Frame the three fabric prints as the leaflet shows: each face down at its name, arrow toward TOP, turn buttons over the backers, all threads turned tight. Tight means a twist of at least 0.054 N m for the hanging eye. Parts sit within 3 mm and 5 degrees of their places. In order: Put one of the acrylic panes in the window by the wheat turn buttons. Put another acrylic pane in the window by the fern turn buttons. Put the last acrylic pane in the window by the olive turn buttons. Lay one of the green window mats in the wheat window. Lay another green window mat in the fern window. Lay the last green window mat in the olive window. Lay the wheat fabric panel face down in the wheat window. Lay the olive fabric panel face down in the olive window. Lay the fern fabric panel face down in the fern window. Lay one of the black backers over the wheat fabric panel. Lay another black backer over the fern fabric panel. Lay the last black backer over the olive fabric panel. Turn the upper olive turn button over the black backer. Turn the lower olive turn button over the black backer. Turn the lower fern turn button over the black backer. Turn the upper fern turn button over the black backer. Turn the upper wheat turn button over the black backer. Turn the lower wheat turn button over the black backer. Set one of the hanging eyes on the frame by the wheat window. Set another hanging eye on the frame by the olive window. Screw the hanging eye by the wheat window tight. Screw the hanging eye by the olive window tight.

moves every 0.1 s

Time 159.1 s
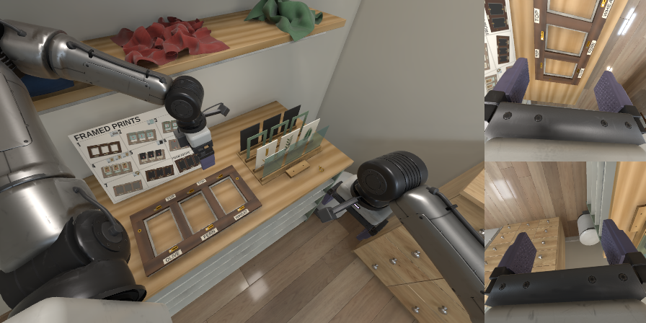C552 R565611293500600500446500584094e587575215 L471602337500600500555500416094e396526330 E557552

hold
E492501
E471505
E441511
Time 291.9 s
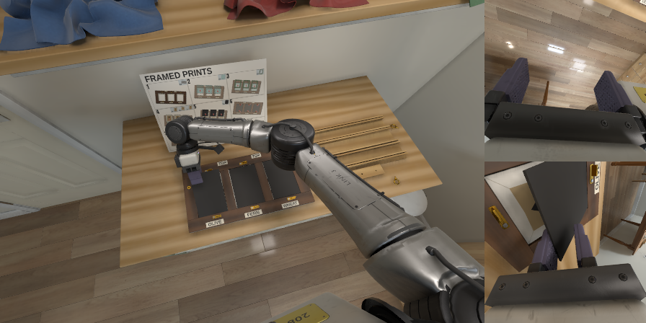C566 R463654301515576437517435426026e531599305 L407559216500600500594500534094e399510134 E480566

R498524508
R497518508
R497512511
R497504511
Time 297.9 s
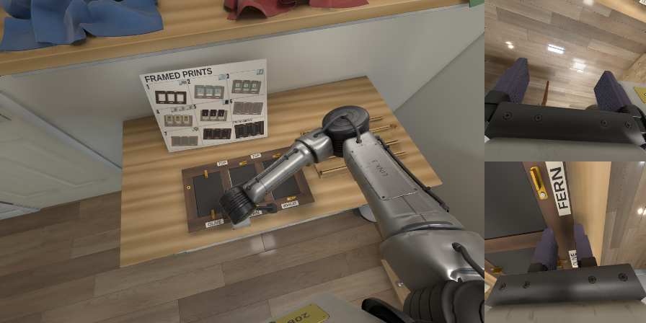C566 R501661272500600500523500403026e567597313 L407559216500600500594500534094e399510134 E480566

R553501502
R548502502
R541505502
R524509502
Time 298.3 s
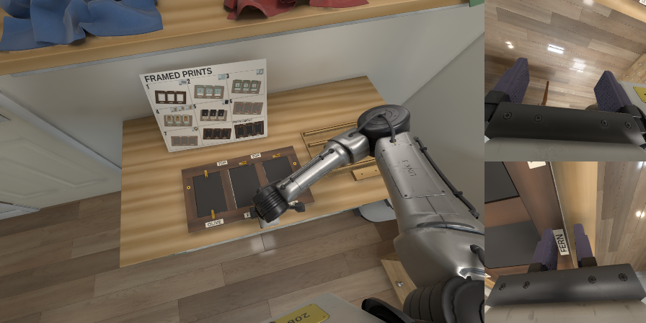C566 R521663273500600500523500403026e588594312 L407559216500600500594500534094e399510134 E480566

R509512503
R498509509
R494505515
R491501514
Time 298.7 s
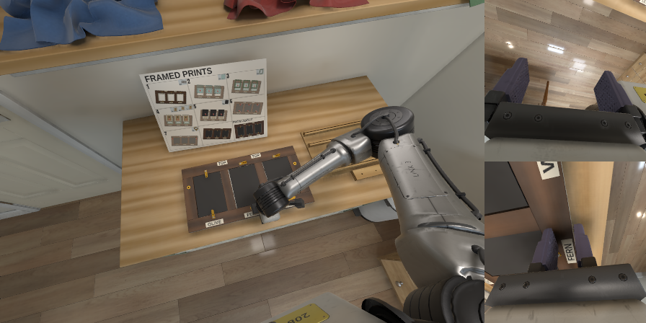C566 R520666277500600500523500403026e590595311 L407559216500600500594500534094e399510134 E480566

R488500511
R487500505
R487500501
R492499500
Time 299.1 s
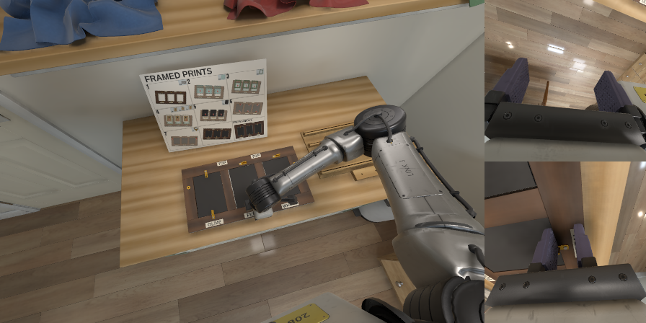C566 R515666279500600500523500403026e586595312 L407559216500600500594500534094e399510134 E480566

R498496500
R501490500e500490503
R502485499e502489503
R502489500
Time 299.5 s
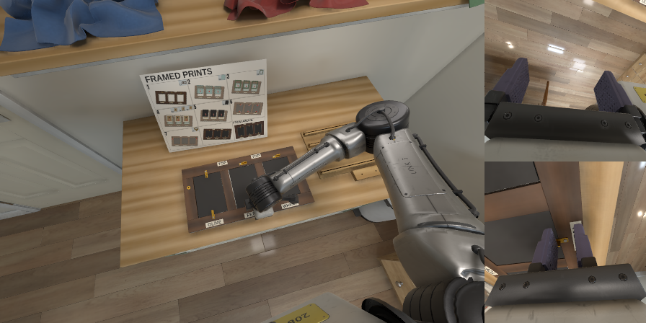C566 R516662279500600500523500403026e586592313 L407560216500600500594500534094e399510134 E480566

hold
hold
R500500500
R500500502
R498500514
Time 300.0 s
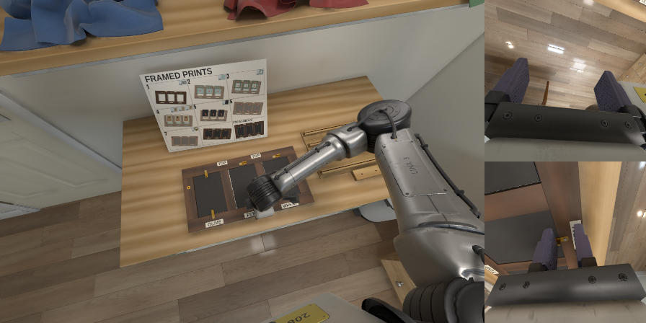C566 R516661279500600500523500403026e586591313 L407560216500600500594500534094e399510134 E480566

R495500529
R493500543
R492500551
R491500555
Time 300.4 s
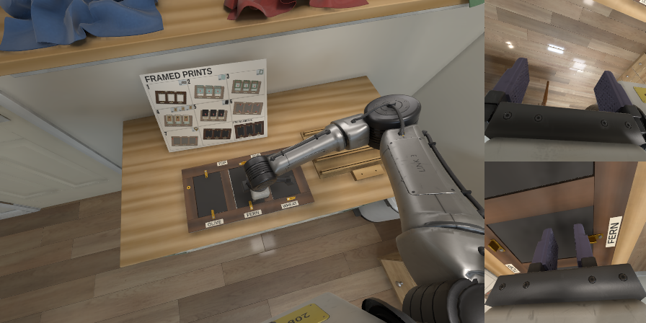C566 R513662296500600500523500403026e588587314 L407560216500600500594500534094e399510134 E480566

R491499556e494488504
R491499556
R491500555
R492503550
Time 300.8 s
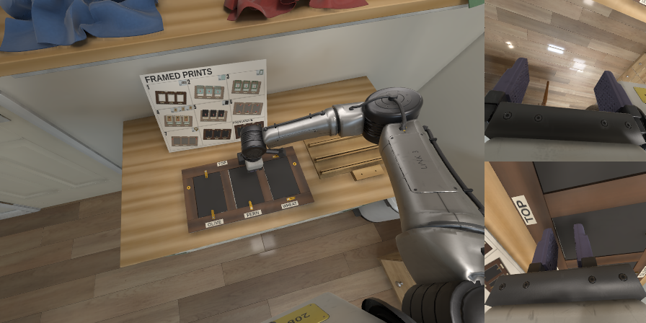C566 R509662320500600500523500403026e584584315 L407560216500600500594500534094e399510134 E480566

R493505542
R496509524
R499511507
R502509492
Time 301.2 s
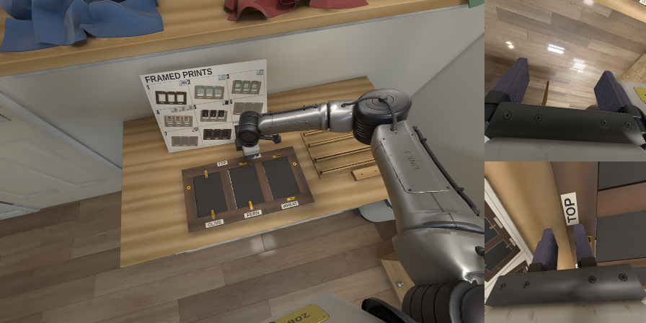C566 R507665332500600500523500403026e581586316 L407560216500600500594500534094e399510134 E480566

R502505484e502500500
R499502483
R494501485
R491501489
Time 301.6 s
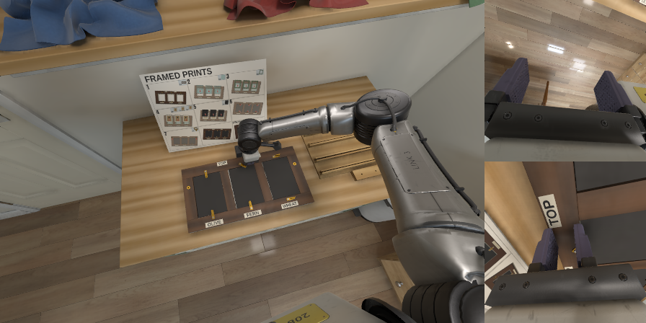C566 R507666326500600500523500403026e581586316 L407560216500600500594500534094e399510134 E480566

R490500492
R493499496
R498497499
R500490501
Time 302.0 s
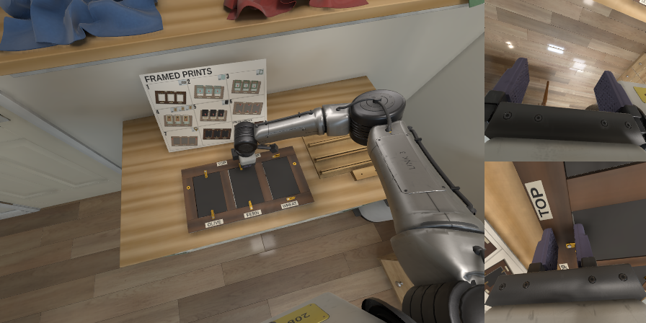C566 R504666324500600500523500403026e579586316 L407560216500600500594500534094e399510134 E480566

R503484503
R514488508
R526496512
R538500516
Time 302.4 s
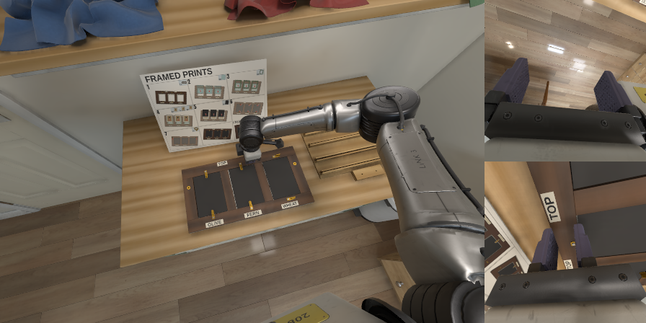C566 R510661327500600500523500403026e585583316 L407560216500600500594500534094e399510134 E480566

R546500520e536491493
R549501522
R548501522
R544503519
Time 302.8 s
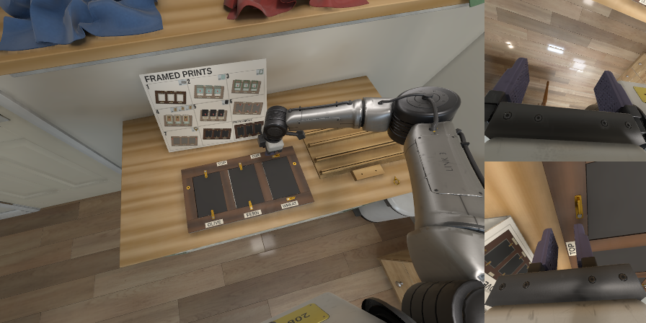C566 R530661335500600500523500403026e600580312 L407559216500600500594500534094e399510134 E480566

R538505516
R523508509
R509511502
R502509492
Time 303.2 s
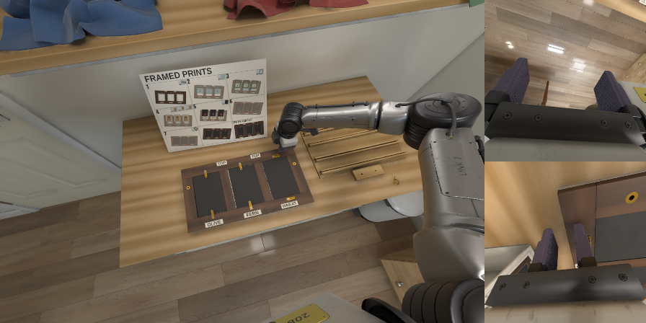C566 R541665340500600500523500403026e607581309 L407559216500600500594500534094e399510134 E480566

R501505484e504499498
R499502483
R495501486
R491501489
